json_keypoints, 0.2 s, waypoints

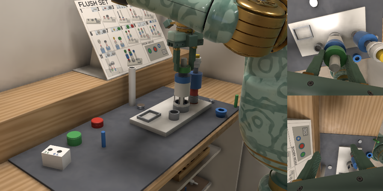R 560 -148 299, -1 0 -100, -88 -47 1, 68. L 388 61 188, 0 0 -100, -26 -97 0, 47. Base. Camera -264 810 483, 70 -61 -38, -66 -75 1
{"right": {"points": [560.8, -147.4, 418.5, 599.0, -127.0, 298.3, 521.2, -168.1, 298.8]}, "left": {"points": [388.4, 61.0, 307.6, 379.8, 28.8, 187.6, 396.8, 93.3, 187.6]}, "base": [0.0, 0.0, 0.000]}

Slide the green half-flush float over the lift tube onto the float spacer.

{"left": {"points": [389.0, 61.2, 308.1, 378.8, 23.5, 188.2, 398.7, 98.6, 188.0]}, "base": [0.1, 0.0, 0.000]}
